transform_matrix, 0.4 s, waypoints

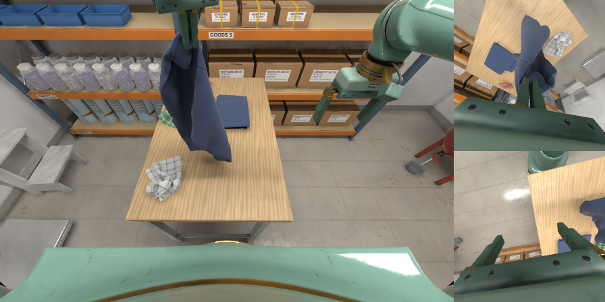R 427 -299 1222, 0 0 -100, -2 100 0, 110. L 510 82 1368, 23 10 -97, -43 90 0, 5. Base. Head 0 55. Camera 96 0 1534, 57 0 -82, 0 -100 0
right matrix: -1.000 -0.017 0.005 0.427 -0.017 1.000 0.001 -0.299 -0.005 0.001 -1.000 1.222; gripper: 0.110
left matrix: -0.874 -0.430 0.227 0.510 -0.417 0.903 0.104 0.082 -0.250 -0.004 -0.968 1.368; gripper: 0.005
base: 0.000 0.000 0.000
head: -0.001 0.959

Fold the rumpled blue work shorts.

right matrix: -1.000 -0.017 0.005 0.427 -0.017 1.000 0.002 -0.299 -0.005 0.001 -1.000 1.222
left matrix: -0.873 -0.431 0.230 0.510 -0.418 0.903 0.105 0.082 -0.253 -0.004 -0.968 1.369; gripper: 0.000
head: 0.001 0.958
